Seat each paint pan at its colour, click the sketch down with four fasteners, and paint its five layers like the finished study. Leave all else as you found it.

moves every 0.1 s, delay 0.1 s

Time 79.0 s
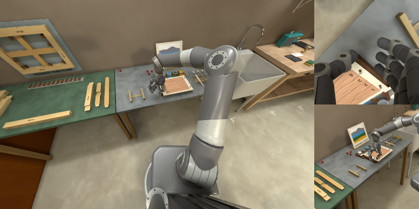C554 R498667408494600504414493551036t500470675i530528678m500529678r470529678e557557334

B513500507
B523500512
B532501517
B541501522
R499501501500499500500 B548501524
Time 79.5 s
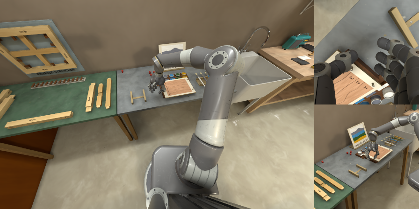C554 R498667408494600504414492551036t500470675i530528678m500529678r470529678e556556337

B554501527
B559502531
R499500500 B563502534
B566502534
B568502535
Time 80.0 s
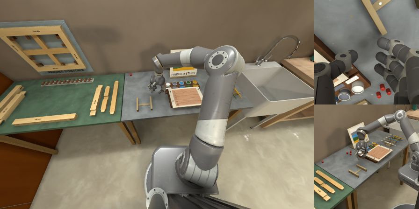C554 R498667408493600504414492550036t500470675i530528678m500529678r470529678e557557335

R500500500 B568502535
B567502534
B564502533
B560502532
B555502528
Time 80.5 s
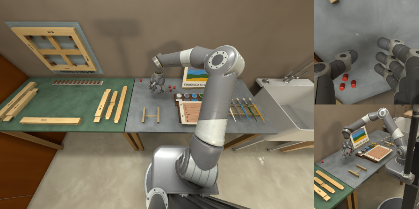C554 R498667408493600504414492550036t500470675i530528678m500529678r470529678e557557334

B549502525
B541501521
B533501516
R502499499 B525501512
B515501507
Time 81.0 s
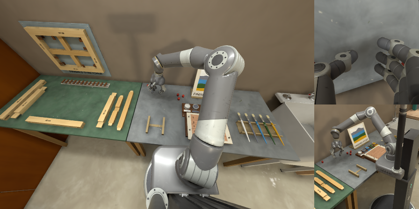C554 R498667408494600504414493550036t500470675i530528678m500529678r470529678e557557334

B506501502
hold
hold
hold
hold
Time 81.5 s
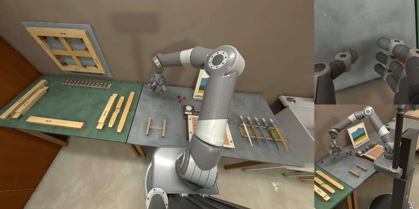C554 R498667408493600504414492550036t500470675i530528678m500529678r470529678e557557335

hold
R497500505500498500500 B500500500
R493502512501496500500
R487504524502492500500
R482504534502488499500
